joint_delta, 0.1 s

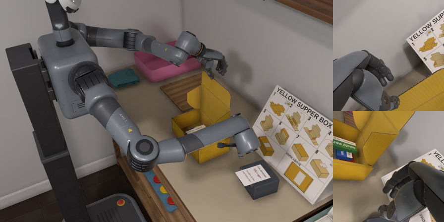R joints 8 67 -8 86 106 -60 -59, 546 -440 153, 11 13 -99, 64 75 17, 25, tips 17 26 124, 25 67 125, 6 68 125, -14 68 121. L joints 75 9 -62 84 26 -93 79, 606 -164 343, 14 0 -99, -99 0 -14, 31, tips 17 -23 123, 26 -71 124, 6 -70 125, -15 -71 121. Torso joints 749. Base. Camera -108 -1217 1123, 32 73 -61, 89 -45 -6

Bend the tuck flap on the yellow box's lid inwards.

R501499499499500500500501t500500500i500500500m500500500r500500500 L478500483511483502513501t500499500i500500500m500500500r500500500 B500500500
